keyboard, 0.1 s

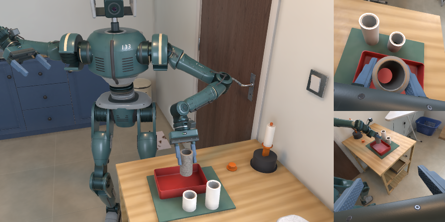R -518 401 1130, 75 56 -37, -38 -10 -92, 110. L 79 718 950, 13 77 -62, -98 0 -21, 49. Base. Camera 859, 0 46 89, 100 0 0

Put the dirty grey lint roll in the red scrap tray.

L> d1 f10 w2 x1
